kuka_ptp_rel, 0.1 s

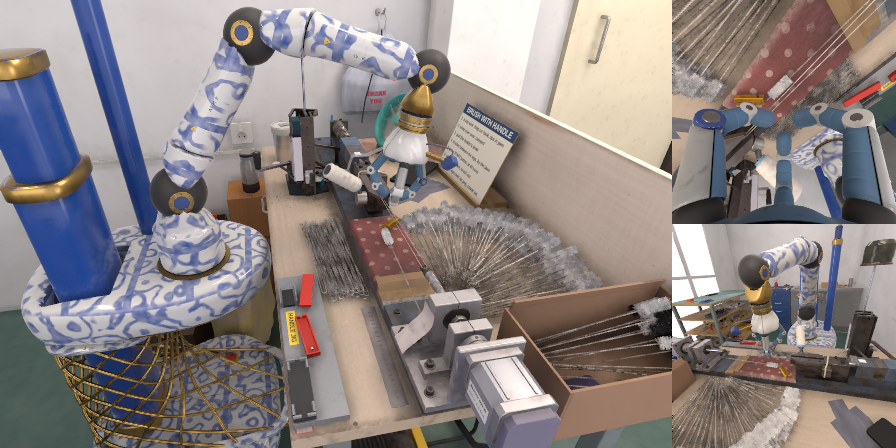R joints -12 27 -35 83 11 86 145, 485 -105 896, -21 0 -98, -95 -22 20, 23, tips 0 -20 133, 17 10 133, -16 9 132. Torso joints 347. Camera 239 -818 1294, 15 84 -52, 98 -19 -1

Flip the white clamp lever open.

PTP_REL {A1 -1.27, A2 -2.26, A3 0.57, A4 1.77, A5 -0.82, A6 -1.65, A7 -1.62}
GRIP(22.8)
